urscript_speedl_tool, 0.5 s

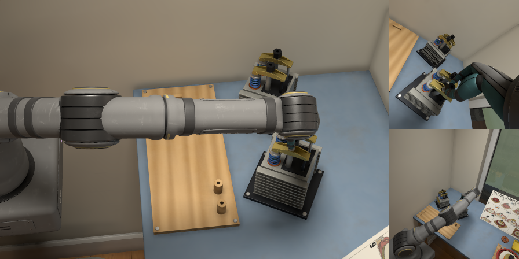R 188 893 722, 0 100 0, 39 -1 92, 5, tips 13 28 104, 14 52 105, 5 38 52. Base. Camera 1071, 0 77 64, 100 0 0

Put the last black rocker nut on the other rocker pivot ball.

speedl(in_tool([-0.001, 0.002, 0.010, 0.00, 0.00, 0.00]), a=5)
rq_move(255)
set_thumb([0.000, 0.000, 0.000])
set_index([0.000, 0.000, 0.000])
set_middle([0.000, 0.000, 0.000])
set_base([0.000, 0.000, 0.000])
